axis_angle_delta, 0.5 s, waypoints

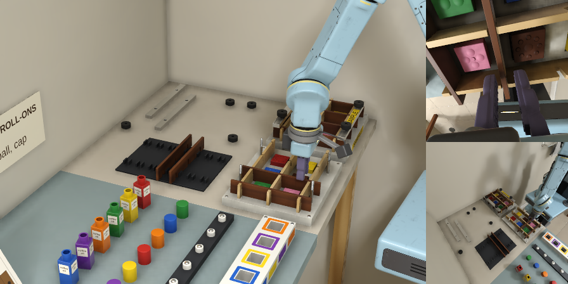R 380 153 70, 0 0 -100, 15 -99 0, 18. Camera -123 1366 855, 45 -75 -48, -86 -52 1

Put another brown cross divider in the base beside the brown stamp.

position: 8.7 -1.6 4.8; rotation: 0.00 0.00 1.00 27.2
